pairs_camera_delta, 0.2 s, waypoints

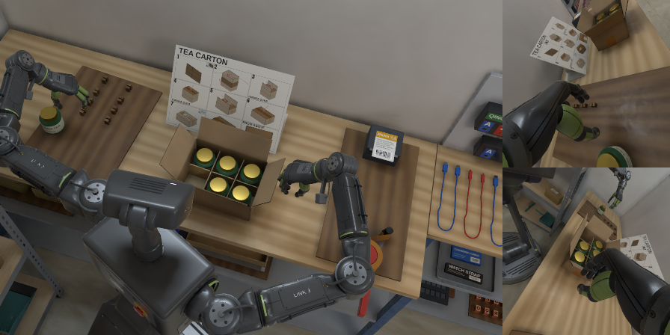R 121 71 1534, -7 52 85, -92 -37 15, 18, tips 15 30 125, 21 63 125, 4 63 125, -12 64 121, -28 66 109. L -594 -207 1729, -6 51 86, -99 10 -12, 62, tips 15 -8 125, 23 -85 126, 7 -85 126, -10 -40 66, -21 -39 59. Base. Camera 1582, 7 -52 -85

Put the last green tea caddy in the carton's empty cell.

R: position x=+0 y=+0 z=+0 thumb thumb_x=+0 thumb_y=+0 thumb_z=+0 index index_x=+0 index_y=+0 index_z=+0 middle middle_x=+0 middle_y=+0 middle_z=+0 ring ring_x=+0 ring_y=+0 ring_z=+0 little little_x=+0 little_y=+1 little_z=+0 | L: position x=-56 y=-7 z=+15 rotation rx=+0.3 ry=-7.9 rz=-11.6 thumb thumb_x=+0 thumb_y=+0 thumb_z=+0 index index_x=+0 index_y=+0 index_z=+0 middle middle_x=+0 middle_y=+0 middle_z=+0 ring ring_x=+0 ring_y=+0 ring_z=+0 little little_x=+0 little_y=+0 little_z=+0 | base forward=+0 left=+0 turn_left=+0.0
